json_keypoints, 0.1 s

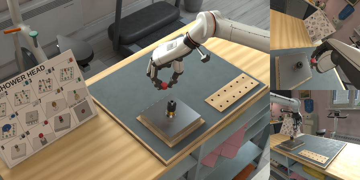R 585 157 1038, 1 -1 -100, 71 70 0, 17, tips 21 48 176, 34 87 178, 9 86 177, -14 60 80, -31 60 72. Base. Camera -118 938 2008, 54 -48 -69, -67 -75 0
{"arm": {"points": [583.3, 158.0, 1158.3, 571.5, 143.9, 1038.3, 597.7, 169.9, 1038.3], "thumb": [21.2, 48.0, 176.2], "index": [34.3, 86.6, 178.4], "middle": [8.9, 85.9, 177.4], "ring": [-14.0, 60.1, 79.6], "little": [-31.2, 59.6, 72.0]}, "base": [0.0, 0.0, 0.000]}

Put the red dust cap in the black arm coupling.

{"arm": {"points": [548.7, 163.2, 1153.7, 540.6, 154.0, 1033.8, 556.4, 169.8, 1033.6], "thumb": [22.2, 59.5, 173.0], "index": [32.9, 80.0, 176.6], "middle": [8.7, 81.3, 175.9], "ring": [-14.2, 60.4, 79.4], "little": [-30.7, 59.6, 71.8]}}
